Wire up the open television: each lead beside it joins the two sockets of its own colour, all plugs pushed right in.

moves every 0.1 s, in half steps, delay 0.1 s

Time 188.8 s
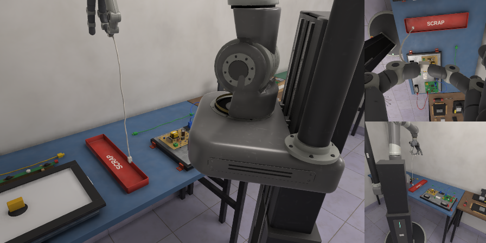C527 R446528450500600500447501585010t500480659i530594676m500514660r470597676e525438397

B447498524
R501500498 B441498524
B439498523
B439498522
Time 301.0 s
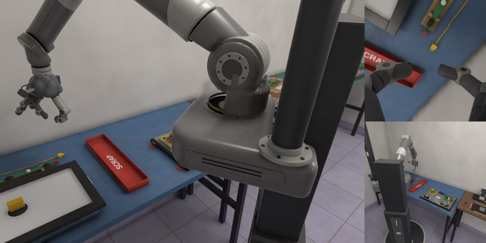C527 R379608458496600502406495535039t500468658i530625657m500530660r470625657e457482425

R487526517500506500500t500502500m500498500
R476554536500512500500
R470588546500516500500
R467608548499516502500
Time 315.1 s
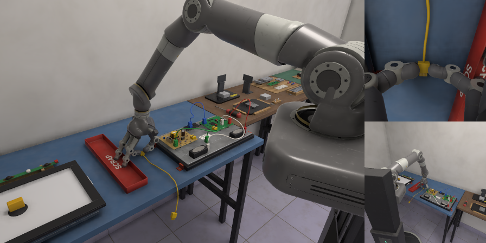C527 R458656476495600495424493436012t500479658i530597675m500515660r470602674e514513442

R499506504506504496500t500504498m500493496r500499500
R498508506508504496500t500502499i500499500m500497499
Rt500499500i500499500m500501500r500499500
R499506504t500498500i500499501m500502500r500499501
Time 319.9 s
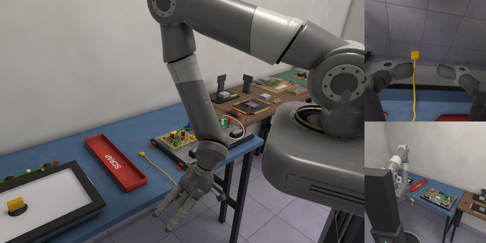C527 R508665412477597513431493428035t500470658i530624657m500528661r470625657e494504411

hold
R498520510497494497500
R499538521494488493500
R501548526492486493500
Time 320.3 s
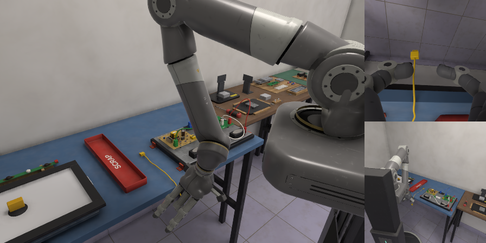C527 R508667413477597512433493426035t500470658i530624657m500528661r470625657e495506412

R501548526492484493500
R497546526492486493500
R488544526493490495500
R480538525497494497500
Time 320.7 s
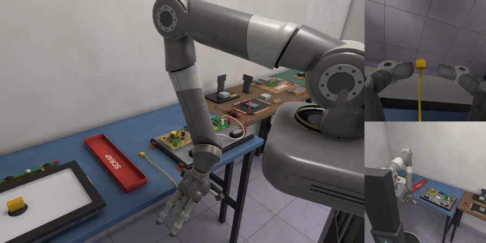C527 R508677419482598504441492420035t500470658i530624657m500528661r470625657e497513421

R476528519
R482514508
R495504502
hold
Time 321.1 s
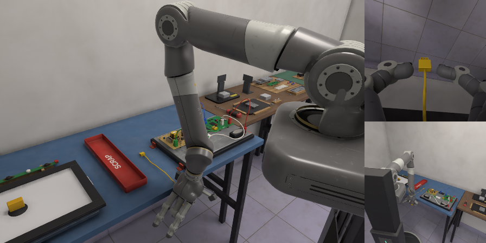C527 R504684423483599502443492418035t500470658i530624657m500528661r470625657e497518424

hold
R498500499499500502500t500504500m500495499
Rt500505500
R500500500497500501500m500495500
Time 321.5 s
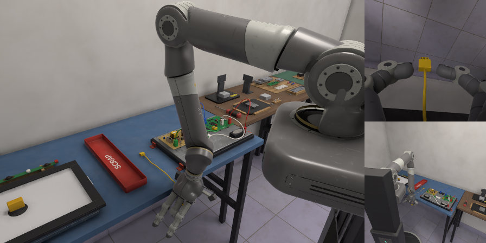C527 R504684423483598502443491418034t500470658i530624657m500528660r470625657e498518424

Rt500503500m500495500
Rt500503500m500495500
Rm500495500
Rt500503500m500495500
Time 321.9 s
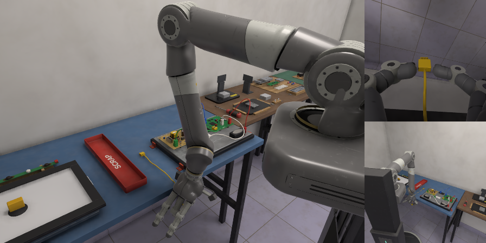C527 R504684423482598501443490418023t500475658i530624657m500521660r470625657e499518425

Rt500504500m500495500
Rt500504500m500495500
Rt500504497i500499501m500493496r500499501
Rt500511493i500493506m500481488r500496504
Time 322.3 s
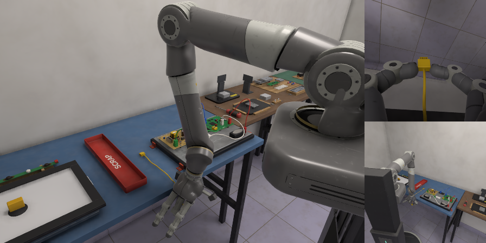C527 R504684423482598501443490418016t500477659i530624657m500517661r470625657e499518426

Rt500518488m500471479r500493506
Rt500519488i500492506m500470478r500491507
Rt500520488i500492506m500469479r500490508
Ri500492506r500493505
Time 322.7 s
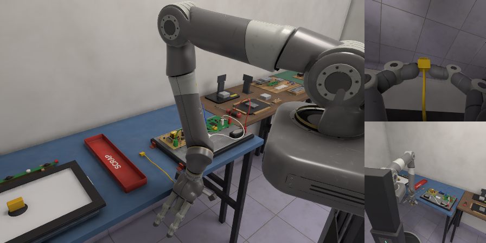C527 R504684423482598501443490418013t500479657i530618663m500515659r470617664e499518425

Ri500492505r500497502
Ri500492505r500498501
Ri500492505r500497502
Ri500512492r500511492
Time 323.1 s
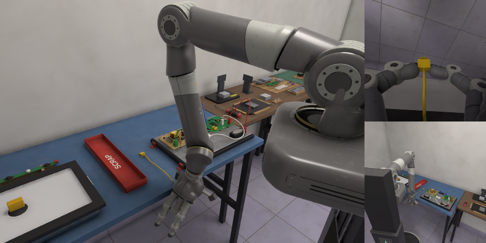C527 R504684423482598501443490418013t500479657i530608669m500515659r470609669e499518425

Ri500518487r500514489
Ri500517487r500512491
Ri500510491r500510491
hold
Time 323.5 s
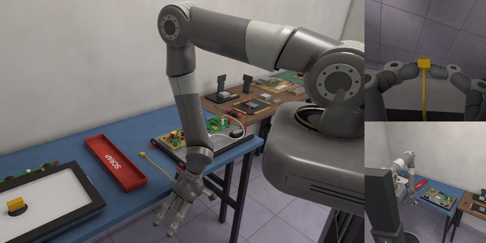C527 R504684423482598501443490418013t500479657i530621660m500515659r470620661e499518425

hold
hold
hold
hold
hold
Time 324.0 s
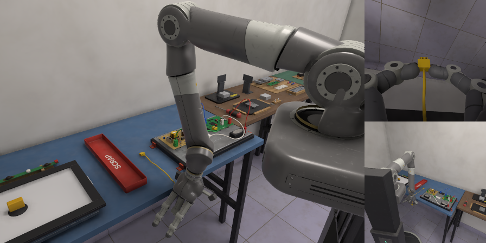C527 R504684423482598501443490418013t500479657i530626655m500515659r470626656e499518425

R505468491510512497500
R511432483517524496500
R511402481512522492500
R509384488503516491500e511378430
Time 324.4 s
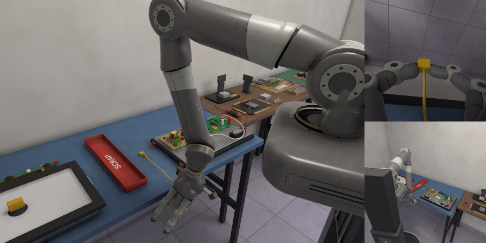C527 R505674420485598509434497425013t500479657i530626655m500515659r470626656e495512416

R505378498496508488500e535368445
R501382498492504486500e564368483
R499386502490508488500e593374520
R497386509489518489500
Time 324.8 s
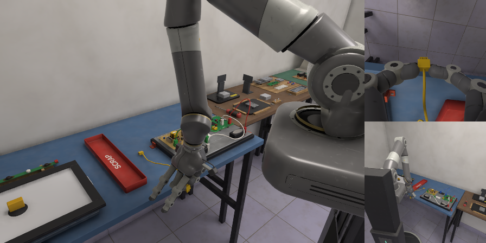C527 R506648419493600507430500429013t500479657i530626655m500515659r470626656e502484406

R496384516489530489500
R490378522489554489500e622406522
R484374530490576488500e605420494
R478378537492590488500e580438470
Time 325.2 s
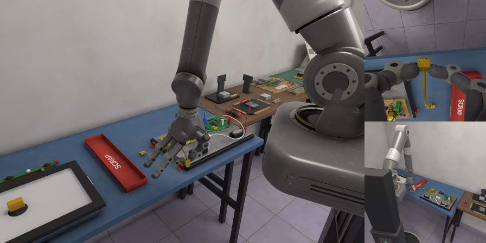C527 R504622423501600500411501455013t500479657i530626655m500515659r470626656e527461411

R477386538495598490500
R479390539498600489500
R485394541499600487500
R495404543499600485500
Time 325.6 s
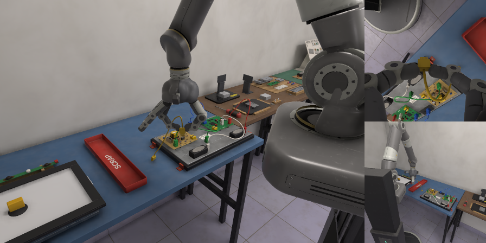C527 R500597431507600494404508526013t500479657i530626655m500515659r470626656e541449402

R509414544502600484500
R530428545503600482500
R548442548505600481500
R567460550508598479500
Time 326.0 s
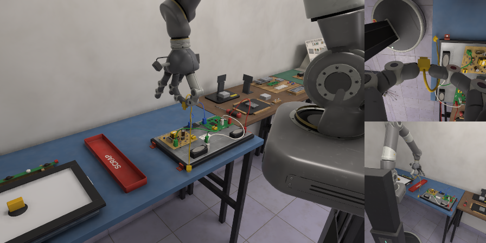C527 R504579441512599488450516585013t500479657i530626655m500515659r470626656e546445396

R580472553508596479500
R593482554508596478500
R601492555511596476500
R601512557512594474500
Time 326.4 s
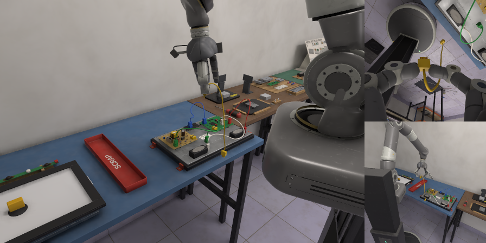C527 R523574452517597483524512596013t500479657i530626655m500515659r470626656e549444396

R589538559512588474500
R557580553510564480500
R524612545507536488500
R493624542505516493500
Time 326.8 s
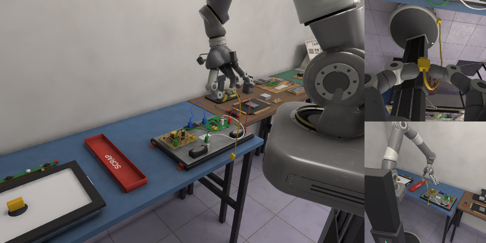C527 R540586464521595478574499567013t500479657i530626655m500515659r470626656e542450406

R467620548
R448608560
R434592574
R426580583
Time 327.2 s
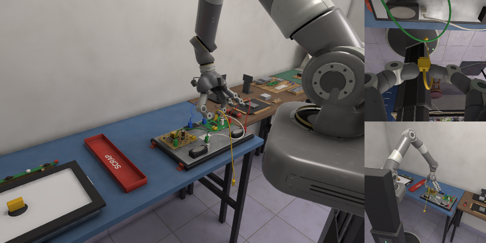C527 R532611476523595478577496564013t500479657i530626655m500515659r470626656e527469423

R425572587
R429574582
R440580569
R463576542
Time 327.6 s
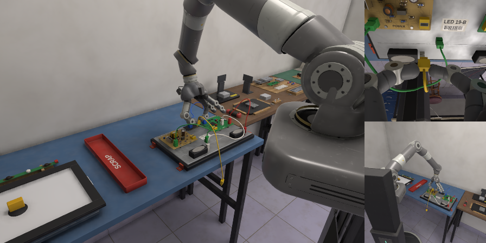C527 R517627494523595478577496564013t500479657i530626655m500515659r470626656e519492437

R484562515
R493534502
hold
hold
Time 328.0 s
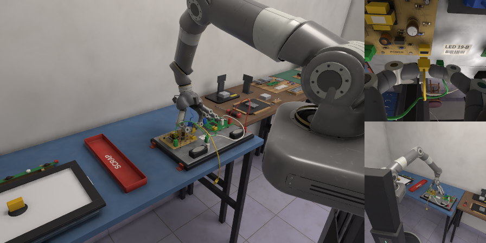C527 R514638498523595479576496564013t500479657i530626655m500515659r470626656e517506442

hold
hold
R500500500
hold
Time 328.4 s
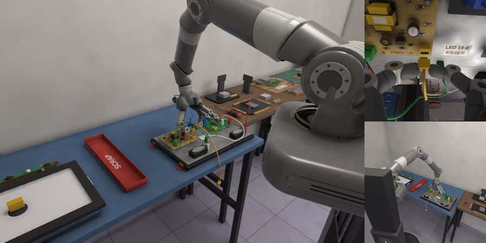C527 R514638498522595479576496564013t500479657i530626655m500515659r470626656e517505442

hold
hold
hold
hold
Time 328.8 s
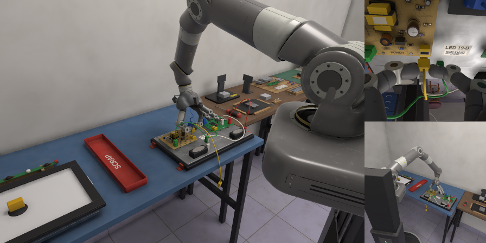C527 R514638498522595479576496565013t500479657i530626655m500515659r470626656e517505442

hold
hold
hold
hold
R499506504500502500500
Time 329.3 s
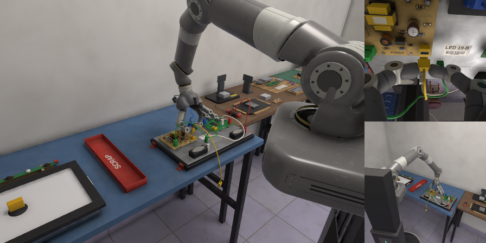C527 R514638498522595479576496565013t500479657i530626655m500515659r470626656e517505442

R497514507
R501516503499502502500
R503512497
R507508494500500500500
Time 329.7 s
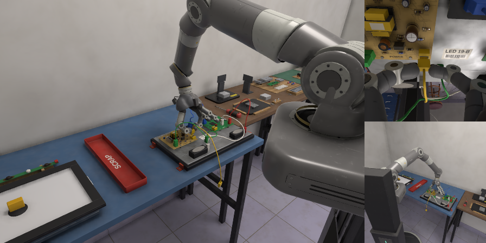C527 R513640499522595479577497564013t500479657i530626655m500515659r470626656e517507443

R506508496
R503508497
hold
R498506499
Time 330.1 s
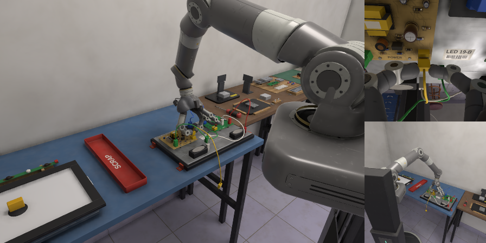C527 R514642498522595479577497564013t500479657i530626655m500515659r470626656e517508443

R498508499
R500508500
R501510503
R500510500
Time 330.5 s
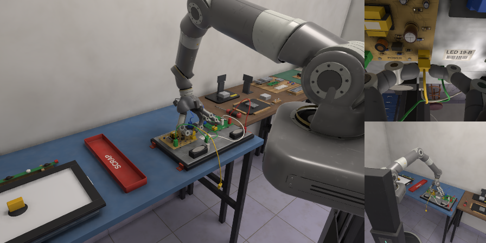C527 R514642498522595479577497564013t500479657i530626655m500515659r470626656e517508443

hold
R498510499
R498512499
hold
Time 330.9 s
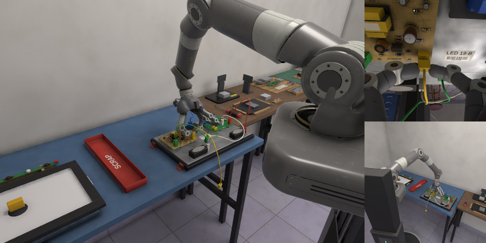C527 R514643498521595479577497564013t500479657i530626655m500515659r470626656e517509444

R500508500
hold
hold
R500508500
R501510498
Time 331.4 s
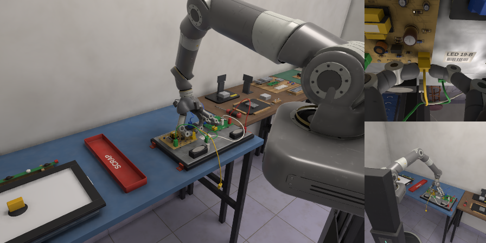C527 R514643498522595479577497564013t500479657i530626655m500515659r470626656e517509444

R501512498
R501514498e504506506
hold
R500516500
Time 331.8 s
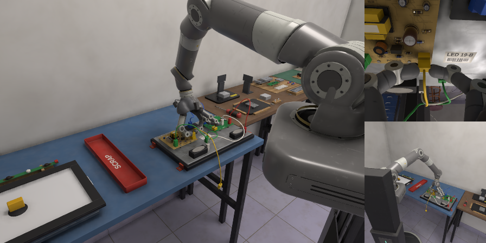C527 R514644498521595479577497564013t500479657i530626655m500515659r470626656e517509444

hold
hold
R500508500t500515492m500475486
R500502500t500505497m500490496
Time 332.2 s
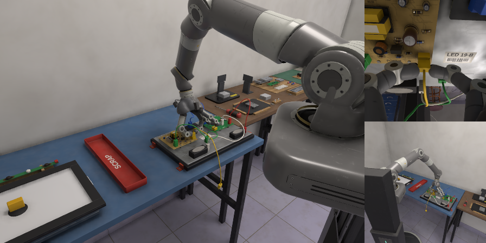C527 R514644498521595479577497563013t500479657i530626655m500515659r470626656e518509444

R500500500t500499500m500500501
R500498500t500498500m500502500
R498498499t500497500m500503500
R498496499t500496500m500504500
